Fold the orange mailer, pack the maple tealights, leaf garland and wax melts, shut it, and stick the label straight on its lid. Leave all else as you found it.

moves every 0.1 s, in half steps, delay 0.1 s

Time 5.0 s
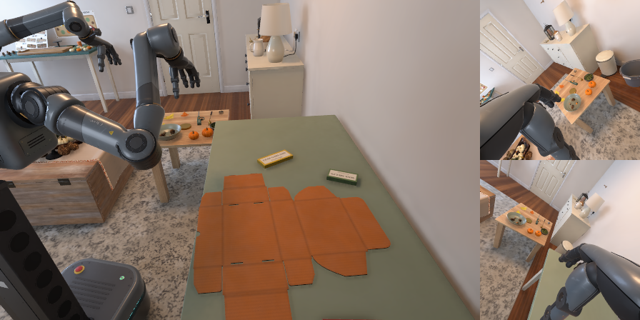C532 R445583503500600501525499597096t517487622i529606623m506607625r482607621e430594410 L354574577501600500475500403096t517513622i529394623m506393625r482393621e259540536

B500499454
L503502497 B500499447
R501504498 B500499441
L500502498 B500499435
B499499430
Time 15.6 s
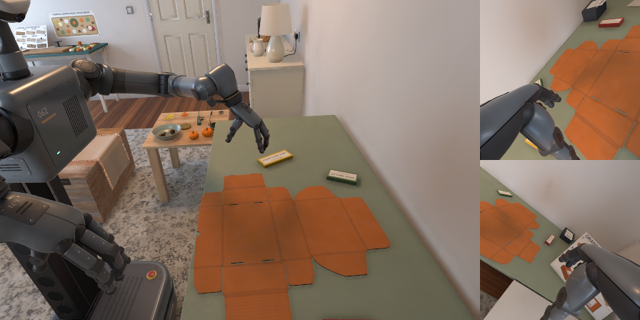C532 R440584316501600500600499496096t517487622i529606624m506607625r482607621e345594312 L498616457483598505406483529096t517513622i529394624m506393625r482393621e423588528

R589570532499490506500i499489501m500488500r501488500 L516532502i499511501m500512500r501512500
R592570534499490506500t500507500i500495500m500495500r501490500 L516532502t500493500i500505500m500505500r500505500
R590568534500490504500t500504500i500496500m500495500r500495500 L514530503t500496500i500504500m500505500r500505500
R588566534500490504500t500504500m500496500 L512528501t500496500m500504500
R588566534498490504500t500507501i500495500 L514528501t500493501i500505500
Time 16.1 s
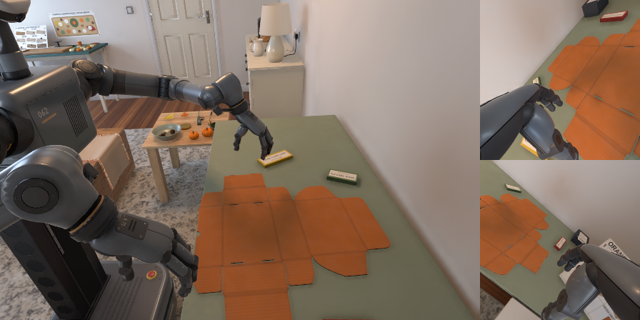C532 R464602325494600499600506505077t517500624i528593625m506594625r483592621e357585308 L502624458483598505406482529077t517500624i528407625m506406625r483406621e424590527

R589568532498490502500t500502500i500499500 L514530501t500498500i500501500
R590568534500490502500t500507500i500496500m500498500 L514530501t500493500i500504500m500502500
R590568536500490504500t500498499i500501500m500499500 L514528501t500502499i500499500m500501500
R590568536500490504500m500501500 L514528501m500499500
R590568536498488502500m500501500 L514528501m500499500
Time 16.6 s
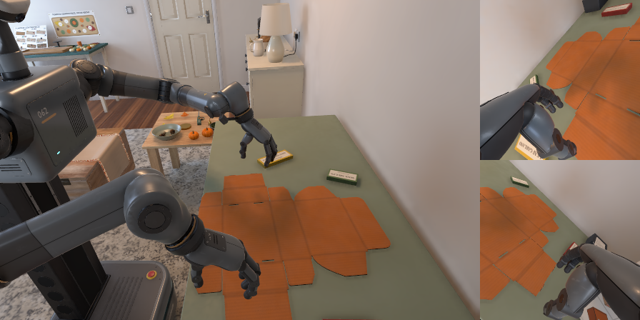C532 R488620334488599498598512514069t517505624i527590625m506591625r483592621e381587312 L506632458483598505406482529069t517495624i527410625m506409625r483408621e424592524

R590568536498488502500 L514528501
R590568536498490504500 L514528501
R590568536498490504500 L514530501
R584562534498490502500 L512528501
R552538523498494500500 L506518501
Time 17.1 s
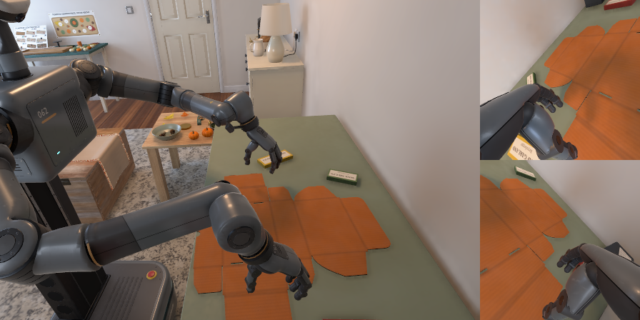C532 R512638343483598496595518524073t517502623i528591625m506592625r483592621e406593330 L510639458483598505406482529073t517498623i528409625m506408625r483408621e425595521

hold
hold
R498502498 L498498498
hold
hold
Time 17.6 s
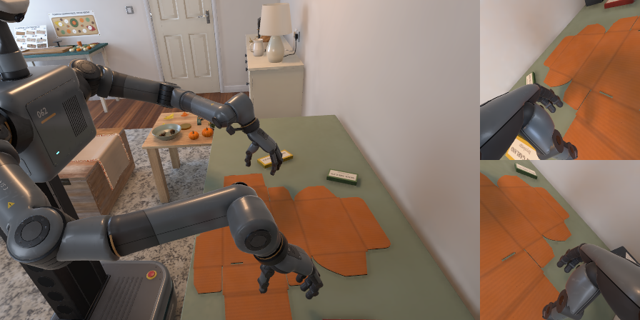C532 R516640345483598495595517525073t517502623i528591625m506592625r483592621e413593337 L510640458483598505406483529073t517498623i528409625m506408625r483408621e425595521

hold
R500502500
R500504500
hold
hold
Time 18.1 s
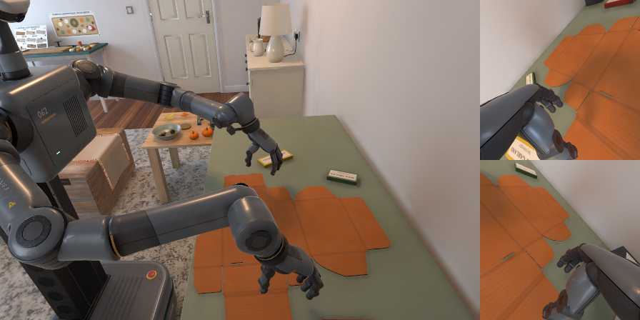C532 R517641345483598495595517525073t517502623i528591625m506592625r483592621e413593337 L511640458483598505406482529073t517498623i528409625m506408625r483408621e425595520

hold
hold
R502528496500480500500 L499538508
R505554493500464500500 L497570514
R506556497502474500500 L497570510
R502542502 L498546502
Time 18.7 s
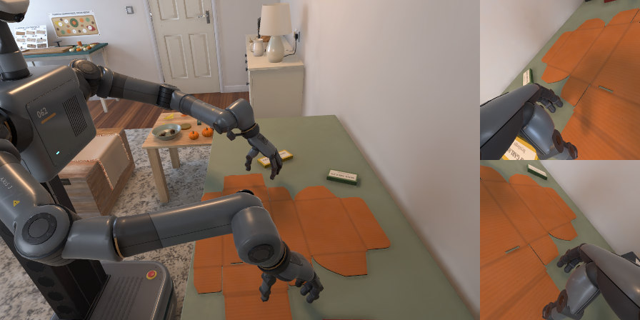C532 R517647344484598493591518538073t517502623i528591625m506592625r483592621e415594340 L510648460483598505406482529073t517498623i528409625m506408625r483408621e423598520

R498524500 L498524498
hold
R500510498498500502500
hold
R498510500 L496514498e503492506
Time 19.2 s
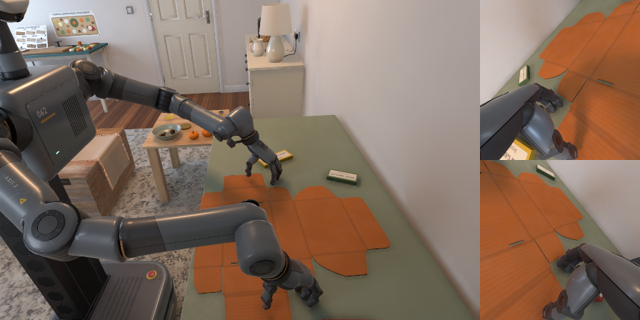C532 R517651344485599493589516542073t517502623i528591625m506592624r483592621e416595342 L510652460485599505406484529073t517498623i528409625m506409624r483408621e422600520

R485514509 L484514496
R470516523 L469512495
R459516532 L463512511
R455516536i500499500 L467512531m500501501
R454516541 L470512541
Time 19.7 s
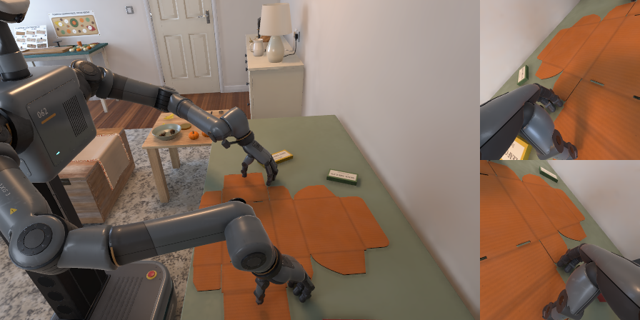C532 R511651349486599493590515541073t517502623i528592625m506592624r483592621e407600335 L505652461485599505406485529074t517498623i528408625m506407624r483408621e419600526

R454516543 L470512543m500502501
R454516541i500499500 L470512543i500501500
R454516541m500500501 L470512541
R454516543 L468512541m500503501
R458514540i500499501 L470512539
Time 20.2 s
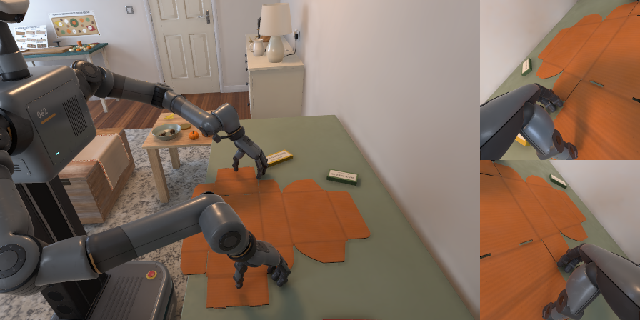C532 R500651360487599493590515541073t517502623i528591624m506591624r483592621e398604329 L497652472485599505406485529074t517498623i528409625m506407624r483408621e411599536

R470514525 L481512528
R487516509
hold
hold
R496482502500500502500t500498501i500502500m500503500r500502500 L498488504498514500500
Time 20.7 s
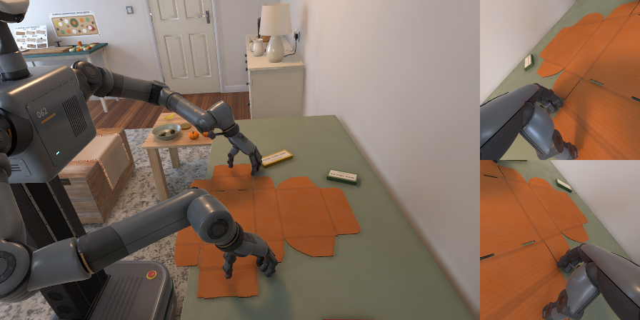C532 R496651364486599493590515542072t517502623i528591625m506591625r483592621e397605329 L494652476485599505406484529073t517498623i528409625m506409625r483408621e408599539

R494454505502502500500t500492501i501509500m500510500r499507500e498476482 L498466504496528496500t500502500i500498500m500500501r500499500
R493458513502504496500t500488499i501510500m500514499r499509500 L500458500491532493500t500507500i501493500m500492500r499493500
R486484521502504496500t500488498i501509499m500513499r499510500 L498472502491534493500t500512499i501488499m500486499r499491500
R477500538502502496500i501507498r499507500 L501488508491534493500t500512499i501488499m500485499r499490500
R473502553501502494500m500503500r499506500 L507500511491534493500t500508499r499493500
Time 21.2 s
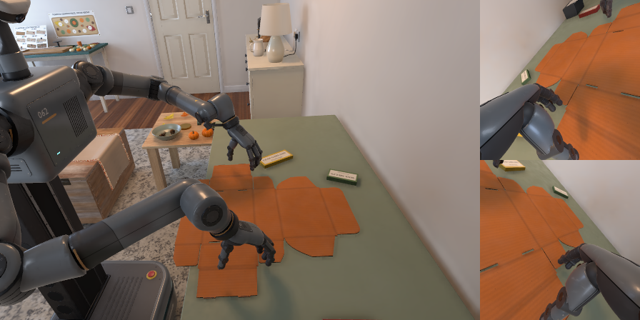C532 R494644367489599495591513540096t517491623i529602625m506604625r483601621e395603326 L494645477491600502415491551086t517505623i528402625m506402625r483402621e406594543

R466502569503504494500 L514504519493534491500r499494500
R458504586504504496500 L519504528493532491500
R449504603501502494500 L523504536491532491500
R445502616501502494500 L530506541491532491500
R436502631503502494500 L537508547493534491500
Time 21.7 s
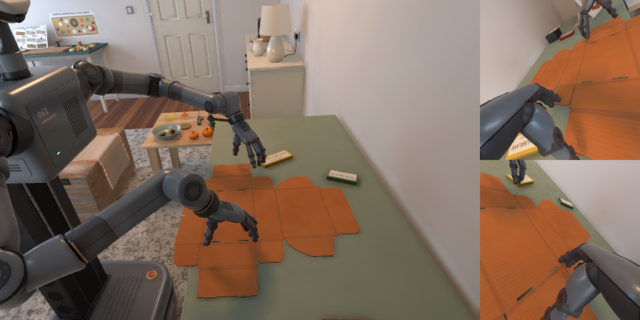C532 R484644388494600497592506537096t517487622i529603624m506607625r482607621e391609328 L498645482499600496435502576096t517513622i529394624m506393625r482393621e405592545

R429504643504502496500 L539510553493534493500
R422504656504502496500 L542512558493534493500
R424502656501502494500 L541512556493532491500
R453502597502502496500 L525510536495520494500
R485502532
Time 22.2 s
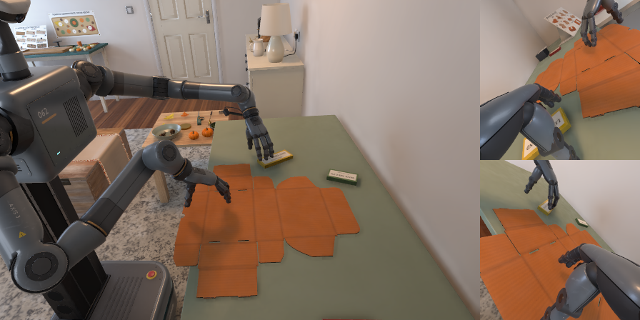C532 R464645428500600500594501535096t517487622i529603624m506607625r482607621e395621345 L509647496504599487463513592096t517513622i529394624m506393625r482393621e413594537

R498502500
hold
hold
hold
L502504502
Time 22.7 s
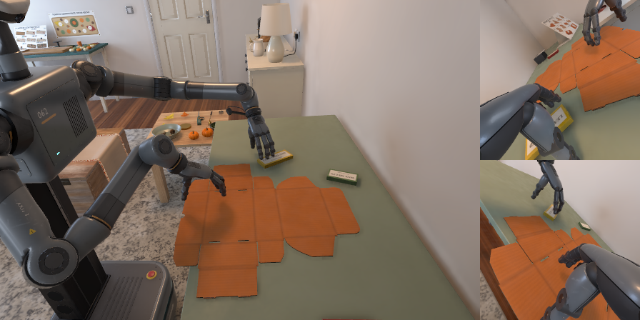C532 R462644432500600500594500535096t517487622i529603624m506607625r482607621e395622347 L510647497505599487466514593096t517513622i529394624m506393625r482393621e415594536

L502502502
hold
hold
hold
hold
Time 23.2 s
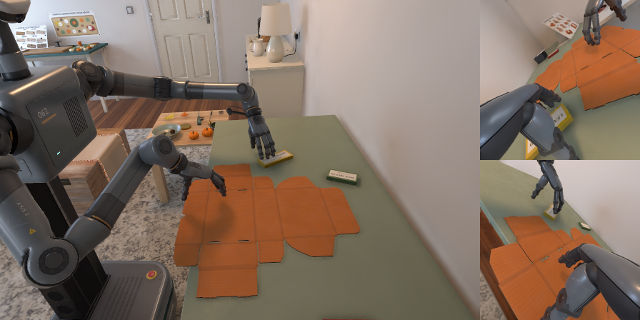C532 R462644432500600500594500535096t517487622i529603624m506607625r482607621e395622347 L510647498505599487465514593096t517513622i529394624m506393625r482393621e415594536

Lt509495502i500496498m500499500
Lt540471501i502484492m500489498r500496498
Lt559441486i503476486m500479494r499487495
Lt548417465i503472480m500467486r497472484
Lt507413453i503478480m500472485r497472482
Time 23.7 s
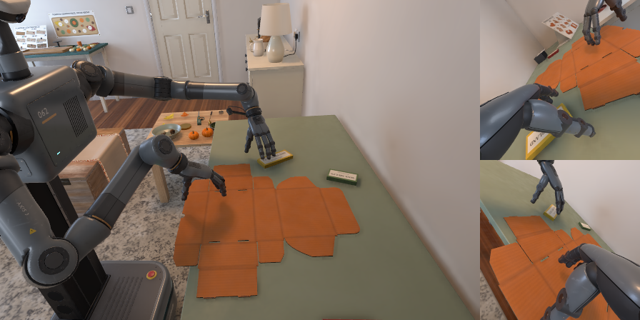C532 R462644432500600500594500535096t517487622i529603624m506607625r482607621e395622347 L510647498505599487465514593082t568474618i531375613m506377621r481384618e415594536

Lt484440465m500480487r498482487
Lt480471483m500488489r499490491
Lt490491496m500493493r499494494
Lt493495498
hold
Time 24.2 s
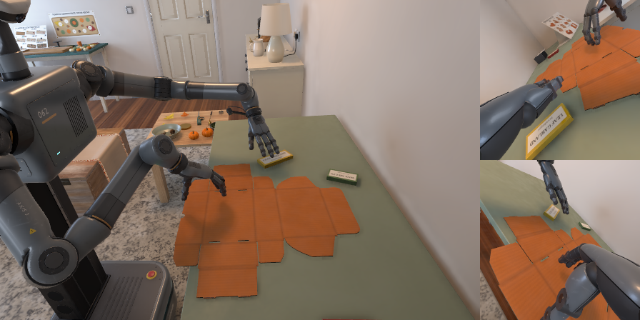C532 R462644432500600500594500535096t517487622i529603624m506607625r482607621e395622347 L510647498505599487465514593030t563400575i533358597m506348602r478357598e415594536

hold
Lt499500500
R500508500 Lt499500500
R498524500 Lt499500500
R498540500
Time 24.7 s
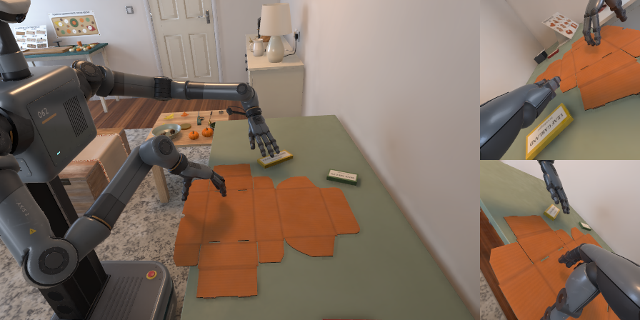C532 R462645432500600500594500535096t517487622i529603624m506607625r482607621e395623347 L510647498505599487465514593028t559397574i533358596m506348602r478356597e415594536

R496546500
R496540502500500496500
R496524500501500484500e485502489
R494512501500500474500
R492506499499500470500
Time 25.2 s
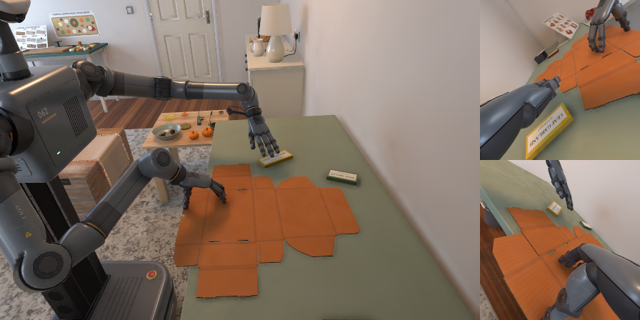C532 R462654432508600500593492535096t517487622i529604624m506607625r482607621e391624346 L510647498505599487465514593028t558397574i533358596m506348602r478356597e415594536

R492504499501500470500
R492506499501500468500t500501501
R494506499501500468500
R494506499501500468500
R494506501501500468500t501502501
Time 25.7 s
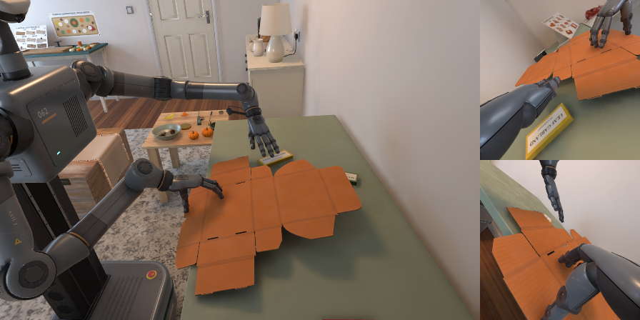C532 R461653432536593500587466535096t517486621i529604624m506607625r482607621e382627343 L510647498505599487465514593028t558397574i533358596m506348602r478356597e415594536

R494506499501500468500
R494506499501500472500
R498506500501498484500
hold
R502504500500500498500t500502501
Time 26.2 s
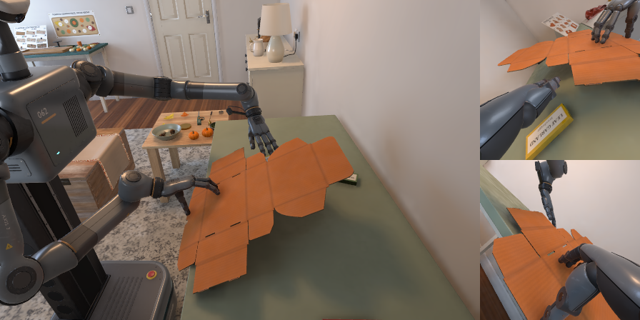C532 R460653432555584501578448535096t517486622i529604624m506607625r482607621e375629342 L510647498505599487465514593028t558397574i533358596m506348602r478356597e415594536

L500504500
L501510486498500498500
L507532447492498497500
Rt501503501 L512550413486498495500e511526471
R504506498 L515544400486498495500
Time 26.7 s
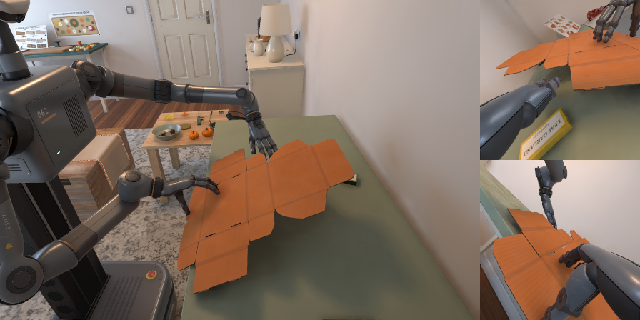C532 R459653432555583500578448535096t516487622i529604624m506607625r482607621e375629342 L511652490506598483465518592028t558397574i533358596m506348602r478356597e415596534

L517526402484498496500
L518514408484498498500
R502504498500500502500 L518506412484496500500
R503506492501500516500e515490491 L520498414482496500500
R505506487501500528500 L519498426480496498500
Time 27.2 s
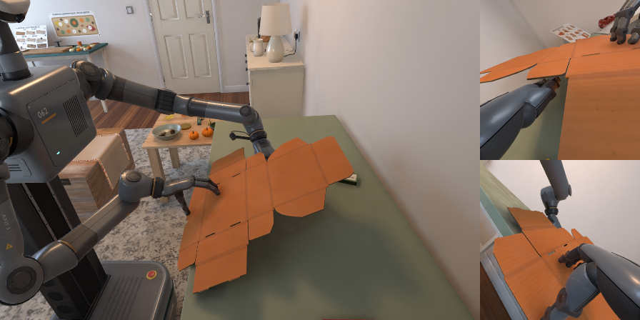C532 R459653432553585501579450535096t517487622i529604624m506608625r482607621e375629342 L515656463508594468463533587028t558397574i533358596m506348602r478356597e420603522

R507506491499498532500 L514504453475496492500
R508508497499500532500m500499500 L508510479475496488500
R508510499497500534500 L501512494485498489500t499500500
R510514497497500536500t498500500m500498501 L498510500495500492500t499499500
R510516497498500538500e547484510 L496510500501500494500
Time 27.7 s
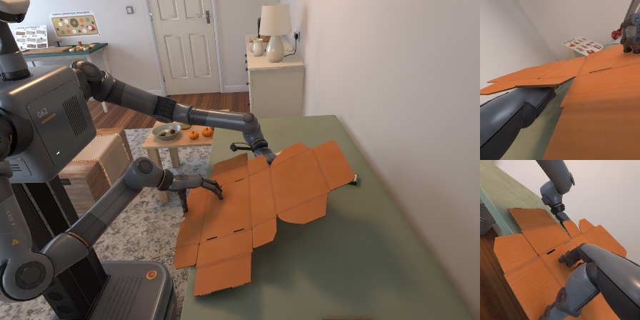C532 R460652431527596501590475536096t518489622i529604624m506608623r482607621e382626342 L517657454516586452464550579027t555396574i533358596m506348602r478356597e420608514

R508520497496500541500m500498502e549484511 L496508500503500494500
R508522497494500541500t499499499m500498502e548484518 L498506500501502494500t505502500
R506524497494500539500t500499500m500498503 L500506500501502494500t504501500i500500501
R502526498495500529500 Lt505502500
L500498498t507502499i500499500
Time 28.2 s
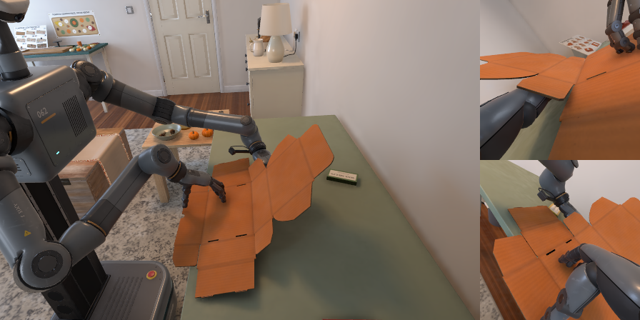C532 R461651431501600500593499536096t516488622i529604624m506607623r482607621e393623345 L517660454520587454465550579027t555396574i533357597m506348602r478356597e419609515

Rm500498503 Lt507503499i500501500
Lt507502499
Rm500498503 Lt506502499
Lt505501499i500501500
Li500501500
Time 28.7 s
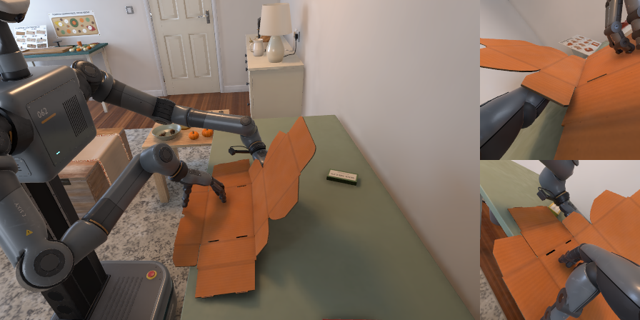C532 R461651431501600499593500536096t517488622i529604624m506607625r482607621e394622346 L517660454520587454466550579026t559397574i533361601m506348602r478356597e418610515

Li500496495
hold
hold
hold
Lt503502500
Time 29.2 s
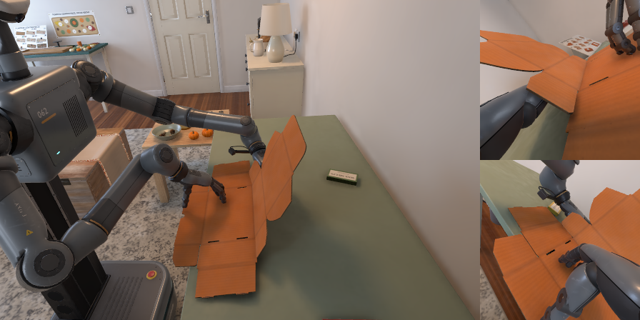C532 R461651431500600499593500536096t517488622i529604624m506608625r482607621e394622346 L517660454520587454466550579026t558397574i533360600m506348602r478356597e418610515

Rm500497501 Li500501500
hold
L500500500t503501500i500497496
Rm500496501
hold
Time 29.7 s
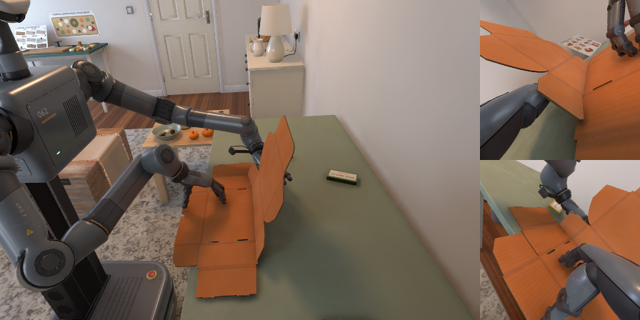C532 R461652431499600499593502536096t517488622i529604624m506608625r482607621e394622346 L517660454520586454466550579026t558397574i533361601m506348602r478356597e418610515

hold
hold
hold
Rm500496501
Lt502500499
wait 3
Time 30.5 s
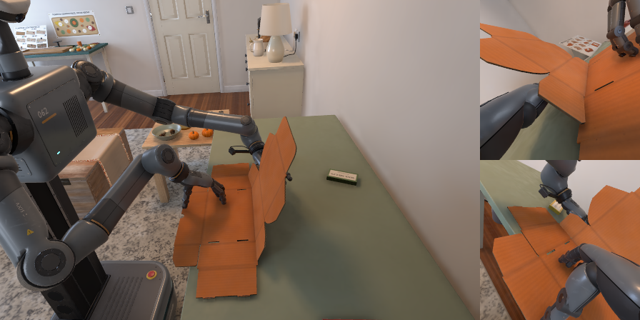C532 R461652431498600499593502537096t517488622i529604624m506607624r482607621e394622346 L517659454520586454466550579026t558397574i533360600m506348602r478356597e418610515

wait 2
Rm500496502
Lt503501500
hold
Lt502501501
Lt502501500
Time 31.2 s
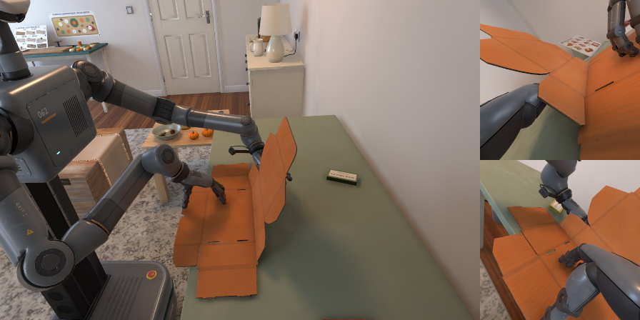C532 R461652431498600499593502537096t517488622i529604624m506607625r482607621e394622346 L517659454520586454466550579026t558397574i533360600m506348602r478356597e418610515

Lt503502500
Lt502501500
Lt503501500
R498516496499502506500
hold
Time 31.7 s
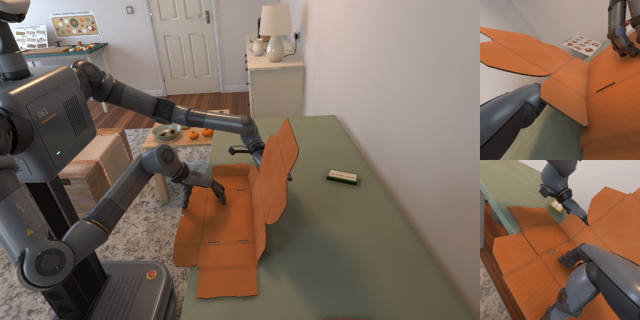C532 R461652431498600499593502537096t517488622i529604624m506607625r482607621e394622346 L517659454520587454466550579027t558397574i533360600m506348602r478356597e418610515

Rm500496501 Li500501500
Li500497496
Lt503501499
hold
Lt502500499
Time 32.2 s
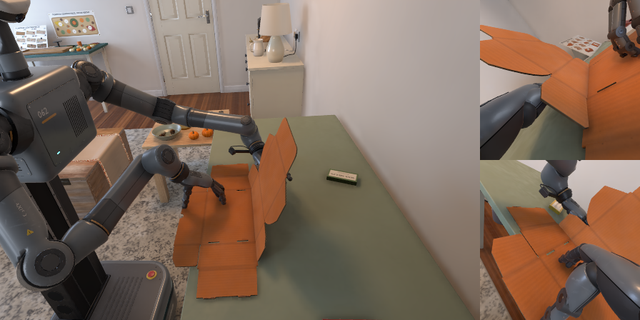C532 R461652431498600499593502536096t517488622i529604624m506606625r482607621e394622346 L517659454520586454466550579027t559397574i533360600m506348602r478356597e418610515

Rm500497501
hold
Li500501500
Lt501501500i500497496
Rm500498501
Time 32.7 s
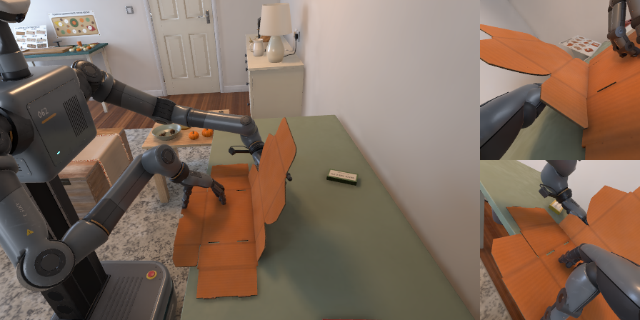C532 R461652431498600499593502537096t517488622i529604624m506606625r482607621e394622346 L517659454520586454466550579026t559397573i533362602m506348602r478356597e418610515

Lt501501500
Lt501500500
hold
Li500501500
Lt502501500i500497496
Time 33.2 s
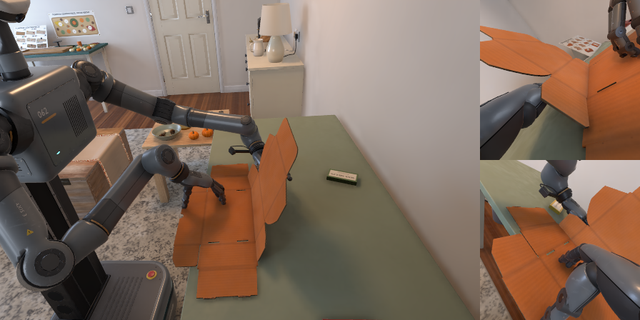C532 R461652431498600499593502536096t517488622i529604624m506606625r482607621e394622346 L517659454520586454466550579026t557396574i533360600m506348602r478356597e418610515

hold
Rm500499501 Lt503501500
hold
Li500501500
Li500497496
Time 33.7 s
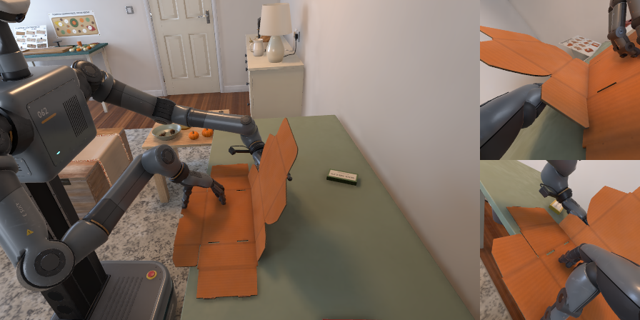C532 R461652431498600499593502536096t517488622i529604624m506607625r482607621e394622346 L517659454520586454466550579027t558397574i533360600m506348602r478356597e418610515

Lt503501500
hold
hold
Rm500499501 Lt504502500
Lt503501500i500501500
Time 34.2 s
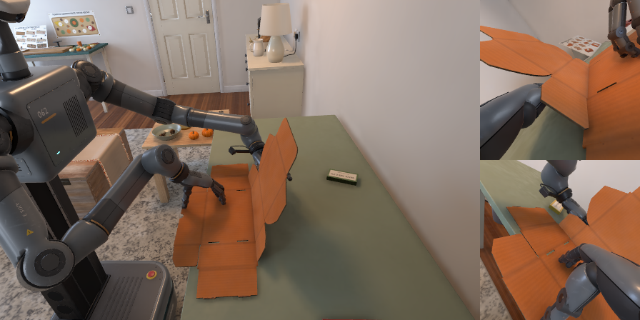C532 R461652431498600499593502536096t517488622i529604624m506607625r482607621e394622346 L517659454520586454466550579027t558397574i533360600m506348602r478356597e418610515

hold
L496500502504504500500t502501500i500497496
L483486508520514502500
L473474515534522503500e508456545
Rm500500501 L473472513540526500500
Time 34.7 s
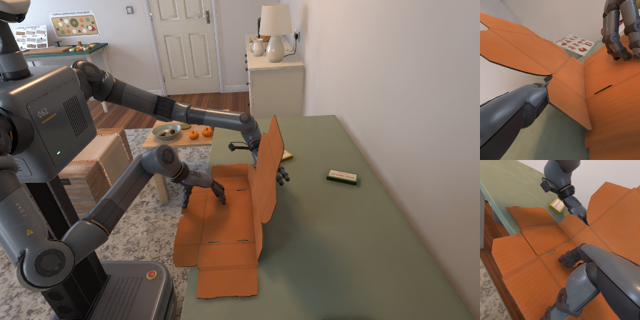C532 R461652431498600499593502537096t517488622i529604624m506606625r482607621e394622346 L514657455516591461471542586026t557397574i533361601m506348602r478356597e419608517

L473478509540526502500t503501499
L460488506537520509500
L444502505533510513500
L436520508523496510500t506502500i500501500
L438530508514488505500t507502500i500497496
